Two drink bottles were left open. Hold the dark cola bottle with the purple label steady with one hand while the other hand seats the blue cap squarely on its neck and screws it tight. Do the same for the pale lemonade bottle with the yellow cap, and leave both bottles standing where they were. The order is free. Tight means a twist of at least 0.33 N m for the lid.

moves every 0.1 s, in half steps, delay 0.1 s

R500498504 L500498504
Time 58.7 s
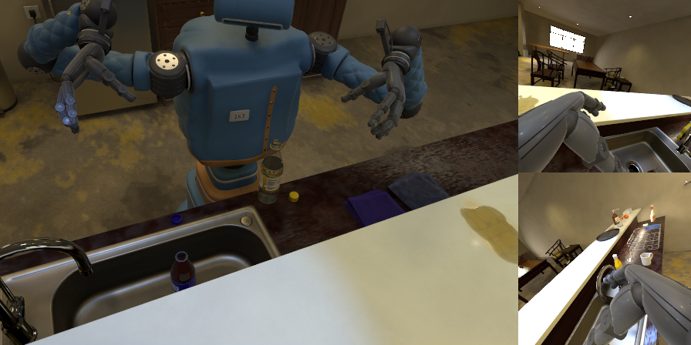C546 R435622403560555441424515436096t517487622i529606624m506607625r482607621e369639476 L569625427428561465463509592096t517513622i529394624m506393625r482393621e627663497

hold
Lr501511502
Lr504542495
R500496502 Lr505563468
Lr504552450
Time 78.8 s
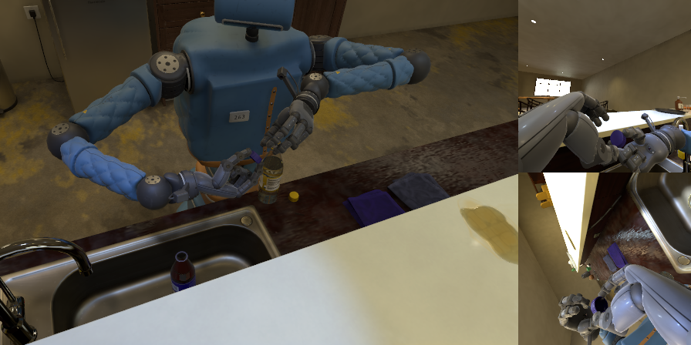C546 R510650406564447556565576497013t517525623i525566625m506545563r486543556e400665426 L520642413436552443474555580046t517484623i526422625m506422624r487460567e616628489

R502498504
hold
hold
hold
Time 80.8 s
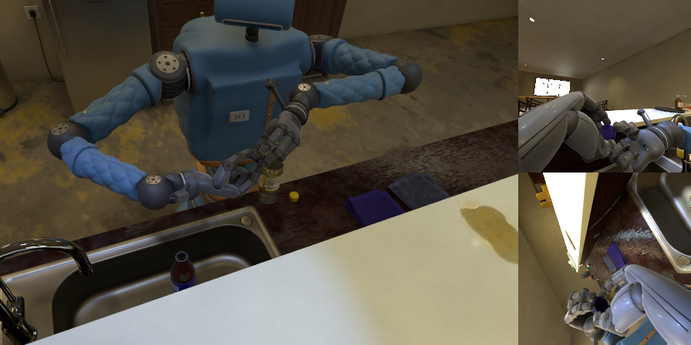C546 R511650406564448556565576497013t517526623i525566625m506545563r486543556e400665426 L514647408436552443474555580024t517475624i525433625m506435625r487460567e610632483

L500498504500502500500t501486496i499508497m500506497r500500497
Lt503476491i499514495m500512494
Lt503473490i499515495m500513494r500500497
Lt503473490i499517495m500514494r500500497
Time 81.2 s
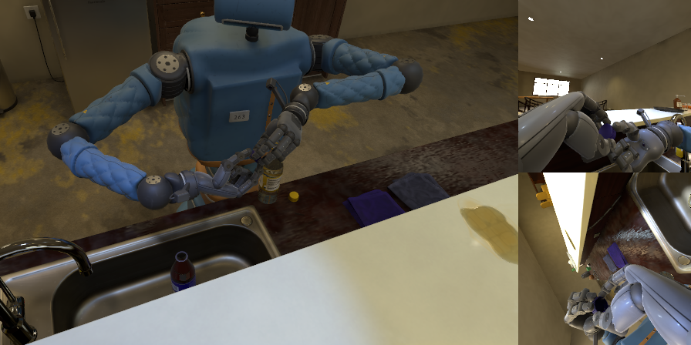C546 R511650406564448556565576497013t517525623i525566625m506545563r486543556e400665426 L514647408436552444475555580022t517473623i525434625m506435624r487460564e610632483

Lr500500497
Lr500500497
Lr500500497
Rt502512498i499489497
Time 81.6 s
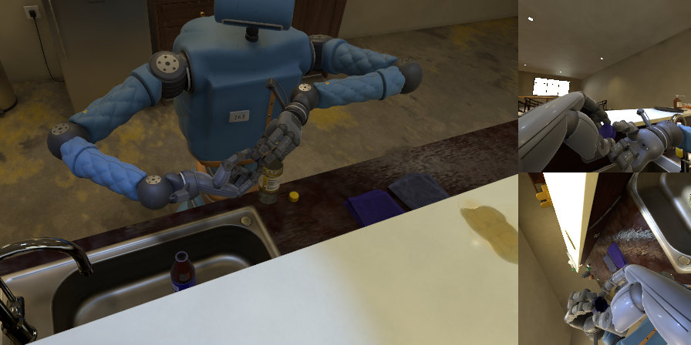C546 R511650406564448556565576497013t518525623i525566625m506545563r486543556e400665426 L514647408436552444475555580021t517472623i525434625m506435624r487460561e610632483

R500498502t501504499i500496499 Lm500514495r500499497
R498498500t500499500i500501500e506510498
R496500500t500499500i500501500e508516498
R494502498t500498500i500502500e504512500 Lr500499499
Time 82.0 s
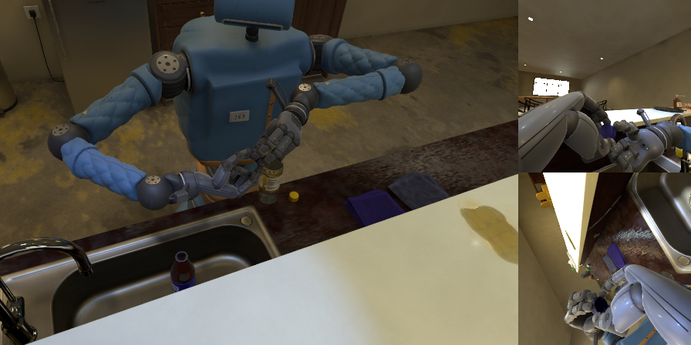C546 R510650405564448556565576497016t517524623i525567625m506545563r486543556e400666426 L514647408436552444475555580021t517472623i525434625m506435625r487459558e610632483

R488508490t500498500i500502500e504514500 L502496504
R480514484496500502500t500495500i500505500m500500502r500499502e500518504 L504496506
R472522483488502502500t500490500i501511500m500499506r500499505e498518506 L510494508500498500500
R465526479482504504500t500485500i501515500m500498507r500499505e494514508 L518492512502496500500
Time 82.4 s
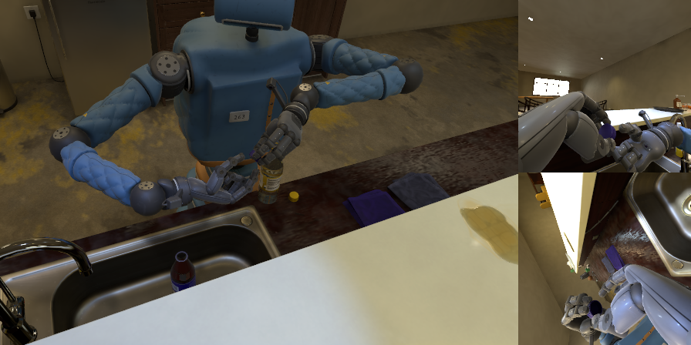C546 R507654402565450557564576495021t517520624i526571625m506545564r487542557e400669427 L514647408436552444475555580021t517473623i525434625m506436625r487458557e611632483

R463526479474504507500t500485500i502516500m500499507r500499505e492510510 L534498513508490500500
R464526481468506507500m500500505r500499505e490508510 L552508515516484498500
R464526483466508505500m500501504r500499505 L564514514520480494500e519466534
R466528483466508507500 L570520512524476493500e517466534
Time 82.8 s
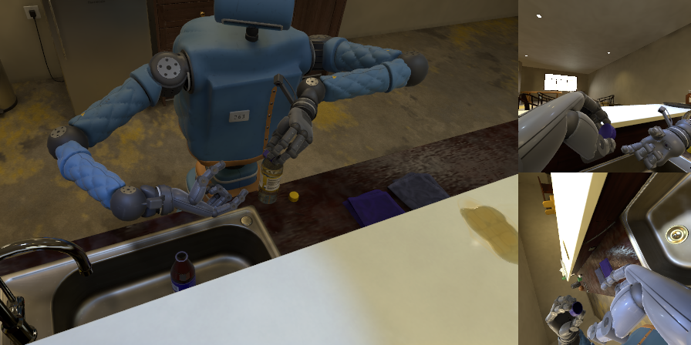C546 R498661397569465563560576476044t517505624i527588625m506543573r487541564e397671430 L523649410442558443468548582021t517473623i525434625m506436625r487458557e614629487

R464526483466506507500 L572522512524474493500e519476532
R464526485466506507500 L572524512526474493500e515476530
R466524485466508507500 L570520510526474493500e509476526
R464524485466508507500 L564516510524474493500e504478520
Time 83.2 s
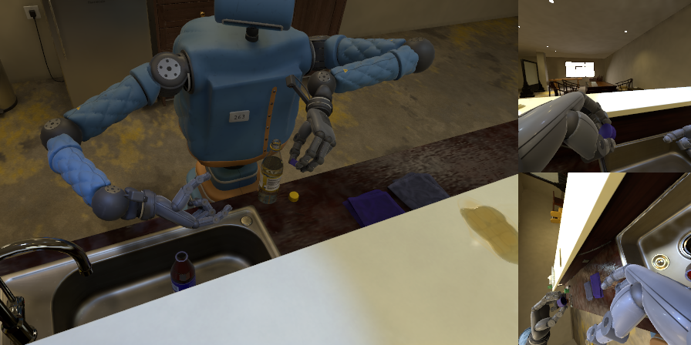C546 R490668393574486566555570454046t517504624i527589625m506544574r487540566e392669434 L540655412456571445454534582021t517473623i525434625m506436625r487458557e618622495

R464528485466506507500 L552514511524474493500e494476510
R466526485466506507500 L540506511524474493500
R466526485466506507500 L532502511526474493500
R464528485466508507500 L530502513526474493500
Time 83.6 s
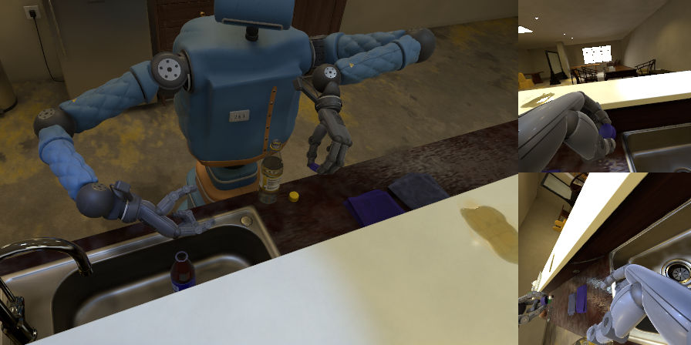C546 R482675389577506563549558434046t517504624i527589625m506544574r487540566e387665438 L551658415470583452439522576021t517473623i525434625m506436625r487458557e617616498

R464532485466506507500 L528502513524476493500
R466536485466504507500 L528500511524476493500
R468552485466500507500 L528502511524474493500
R468568483466498507500 L528502511524474493500
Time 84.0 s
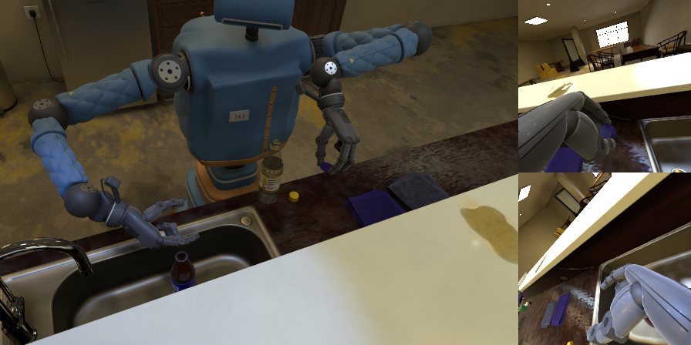C546 R474685384579526556543540419046t517504624i527589625m506544574r487540566e383662443 L558659417482592465426511566021t517473623i525434625m506436625r487458557e613612497

R470580483466494507500 L528502511524474493500e472484487
R470586483466492509500 L528502511524474493500
R470586485466492509500 L530502511526474493500
R472584485466492507500 L530502511526476493500
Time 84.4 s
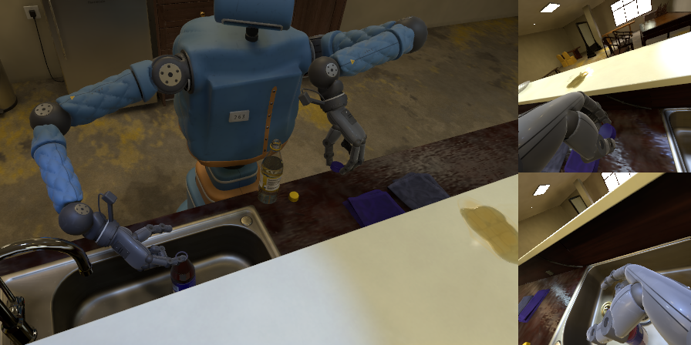C546 R467704380574544550546521414046t517504624i527589625m506544574r487540566e383665444 L564661420492598480414504552021t517473623i525434625m506436625r487458557e607608494

R472584485468492507500 L528502511522476493500
R474578487470492507500 L526502509520478494500
R480556490476494507500 L520502508516482496500
R488534496484498504500 L512500508510488498500
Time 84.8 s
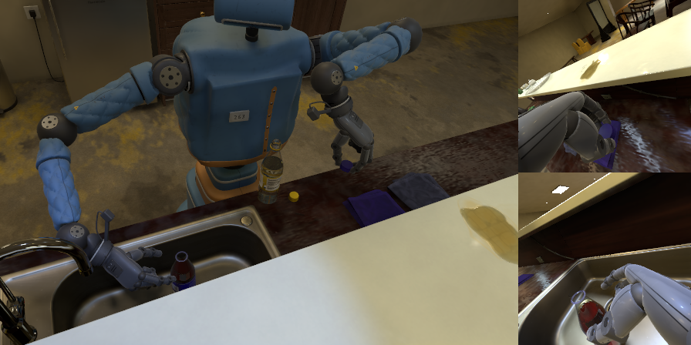C546 R461723376569558543550504414046t517504624i527589625m506544574r487540566e385673443 L570661422499600496407500536021t517473623i525434625m506436625r487458557e602608490

R496512500
R498500502 L502498504502500498500
R500496502
L502498502500500500500
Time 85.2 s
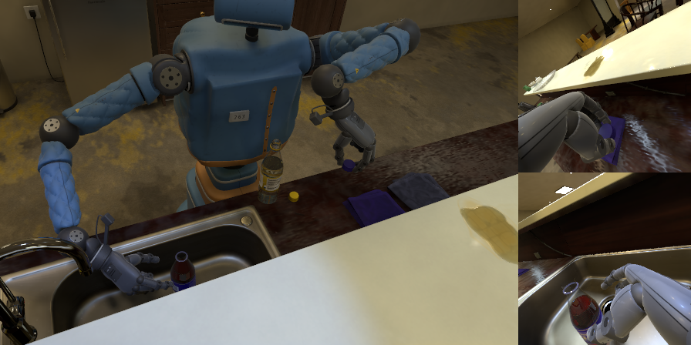C546 R459726375568561540551500414046t517504624i527589625m506544574r487540566e385675444 L571662422500600500406500533021t517473623i525434625m506436625r487458557e601608489

hold
hold
hold
hold
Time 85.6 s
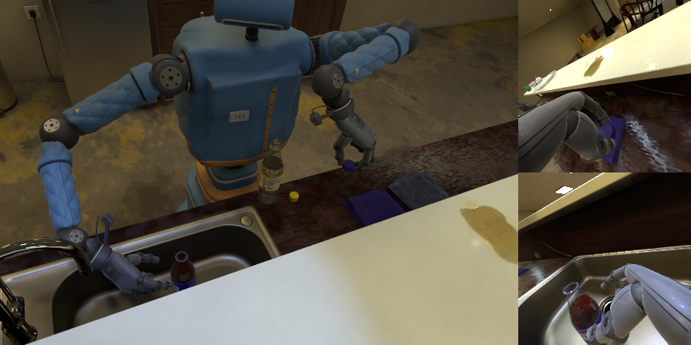C546 R459726375568561540551500414046t517504624i527589625m506544574r487540566e385675444 L572662422500600500406500533021t517473623i525434625m506436625r487458557e601608489

R500494504
hold
hold
hold
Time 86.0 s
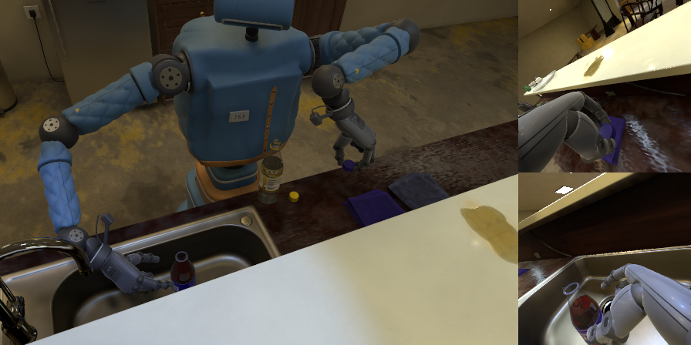C546 R459726375568561540551500414046t517504624i527589625m506544574r487540566e385675444 L572662422500600500406500533021t517473623i525434625m506436625r487458557e601608489

Rt500499500i500501500m500500501
Rt500496501i500505501m500501512r500499505
Rt500490500i501510500m500511532r500502526
Rt500487499i501514499m500540546r498529550
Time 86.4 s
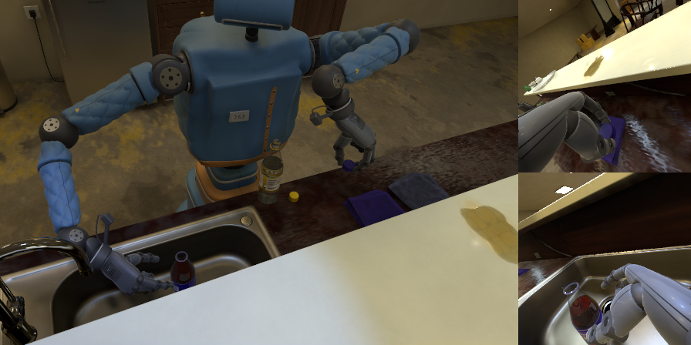C546 R459726375568561540551500414051t517501624i528593626m506544582r487539570e385675444 L572662422500600500406500533021t517473623i525434625m506436625r487458557e601608489

Rt500488498i501509499m500559536r496557548
Ri501507498m500551517r495558527
Rr496541505
Rm500510499r499516498
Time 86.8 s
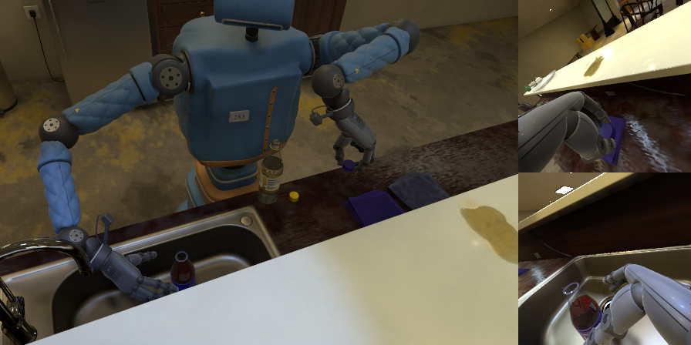C546 R459726375568561540551500414096t517488622i529603624m506602625r483594623e385675444 L572662422500600500406500533021t517473623i525434625m506436625r487458557e601608489

Rr499508499
R508504506t500505501i500496500m500494499r500495499e506502494
R520516514t500511502i499491500m500488500r501489500
R533524521i499492499m500488500
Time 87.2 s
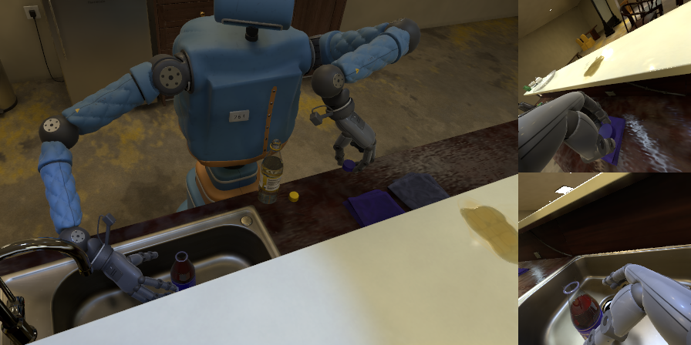C546 R461727375568561540551500414094t517490623i528599626m506603624r483601621e385675443 L572662422500600500405500533021t517473623i525434625m506436625r487458557e601608489

R543534529t500507501i500500499m500494501r500496500
R543534527t500504500i500500499m500497500r500498500
R535528523i500499500m500499500
R526518517t500507501i500494501m500498500
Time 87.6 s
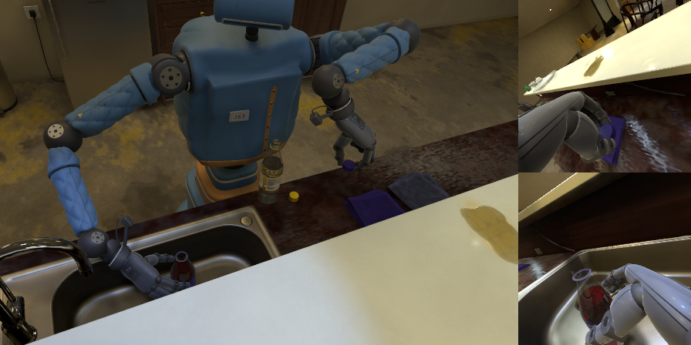C546 R469735380568561540551500414078t517499624i528595625m506594625r483594621e387679444 L572662422500600500406500533021t517473623i525434625m506436625r487458557e601608489

R516510512t500501500i500499500m500499500
R508504508
hold
hold
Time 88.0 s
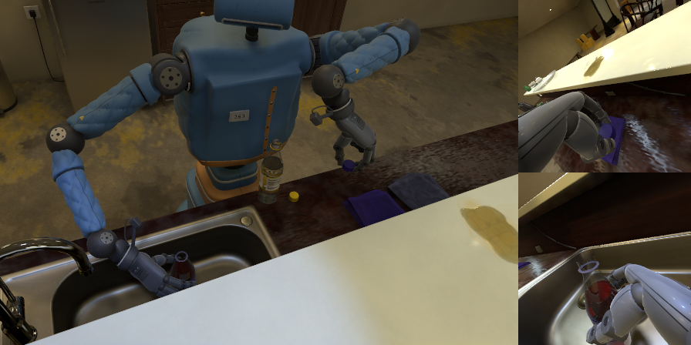C546 R472738382568561540551500414074t517501624i528592625m506593625r483593621e388681444 L572662422500600500406500533021t517473623i525434625m506436625r487458557e601608489

hold
hold
hold
R498496502
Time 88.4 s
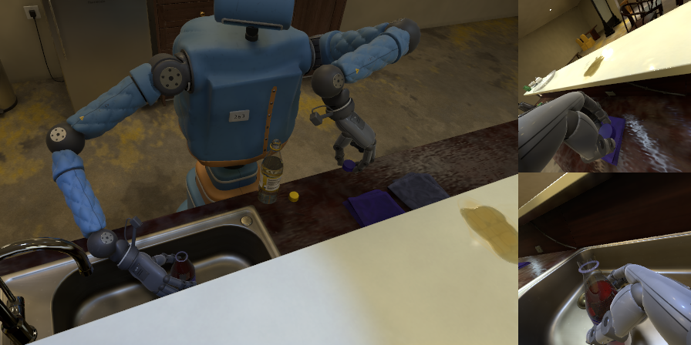C546 R472738382568561540551500414075t517501624i528593625m506593625r483593621e388681444 L572662422500600500406500533021t517473623i525434625m506436625r487458557e601608489

hold
R500498502 Lt504474491m500514494r500499499
hold
hold
